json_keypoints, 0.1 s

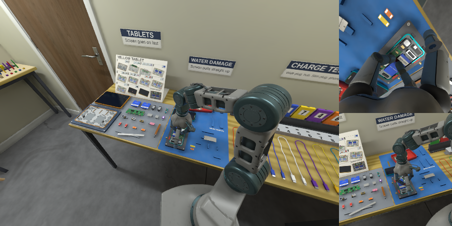R 443 88 38, 0 0 -100, 32 95 0, 6, tips 0 -13 158, 97 0 156, 0 13 158, -98 0 155. Base. Camera 20 161 633, 70 -2 -72, -3 -100 0
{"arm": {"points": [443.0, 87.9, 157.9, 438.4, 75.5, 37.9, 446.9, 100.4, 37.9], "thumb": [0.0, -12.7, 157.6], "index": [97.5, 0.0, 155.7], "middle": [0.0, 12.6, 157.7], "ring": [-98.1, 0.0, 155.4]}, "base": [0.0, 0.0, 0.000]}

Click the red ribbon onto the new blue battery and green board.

{"arm": {"points": [443.1, 87.9, 145.9, 439.4, 78.4, 25.9, 445.8, 97.4, 25.8], "thumb": [0.0, -2.4, 151.7], "index": [97.1, 0.0, 155.8], "middle": [0.0, -2.5, 148.9], "ring": [-98.2, 0.0, 155.4]}, "base": [0.2, 0.0, 0.000]}
